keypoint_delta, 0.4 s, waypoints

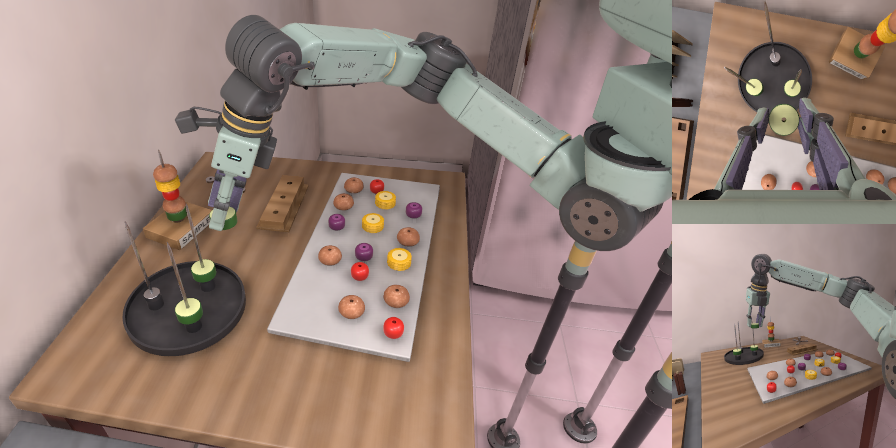R -180 421 573, -36 93 0, 2 0 100, 38. Base. Camera 613, -1 62 78, 100 2 0

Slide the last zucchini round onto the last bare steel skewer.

R405468492506499494492499485
